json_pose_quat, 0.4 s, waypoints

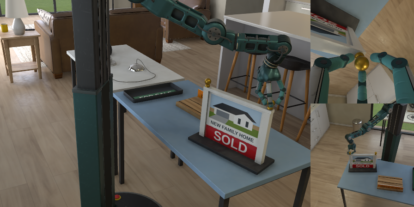R 651 -1 318, 22 -18 -96, 74 -61 29, 40, tips 0 -28 152, 24 14 153, -24 14 152. Base. Camera 399 -1375 890, -15 90 -41, 98 18 3
{"arm": {"position": [0.651, -0.001, 0.318], "rotation": [0.132, 0.895, 0.422, 0.063], "gripper": 0.040, "thumb": [0.000, -0.028, 0.152], "index": [0.024, 0.014, 0.153], "middle": [-0.024, 0.014, 0.152]}, "base": [0.000, 0.000, 0.000]}

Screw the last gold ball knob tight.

{"arm": {"rotation": [0.090, 0.605, 0.783, 0.113], "thumb": [0.000, -0.029, 0.152], "index": [0.025, 0.014, 0.153]}}
